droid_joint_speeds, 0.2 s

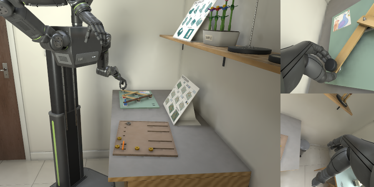R joints -2 123 23 116 -74 62 -141, 451 -305 582, 0 0 -100, 100 0 0, 81, tips 13 -10 103, 18 89 104, 3 90 105, -11 90 102, -24 88 86. L joints -20 20 108 58 41 -57 -49, -85 697 59, 0 -1 -100, -36 -93 1, 33, tips 12 -16 104, 20 -62 106, 5 -61 106, -8 -36 47, -18 -35 43. Torso joints 915. Base. Camera 1067 -1019 657, -46 83 -30, 87 50 3

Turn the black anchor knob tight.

[0.00, 0.00, -0.01, 0.02, -0.02, -0.01, 0.02, 0.00, 0.000, 0.000, 0.000, 0.000, 0.000, 0.000, 0.000, 0.000, 0.000, 0.000, 0.000, 0.000, 0.000, 0.000, 0.000, 0.88, -0.07, 0.30, 0.53, -2.28, 0.27, 2.39, 0.50, 0.000, 0.000, 0.000, 0.001, -0.010, -0.002, 0.000, -0.011, -0.002, 0.001, 0.006, 0.022, -0.003, 0.001, 0.017, 0.007, 0.000, 0.000, 0.00]
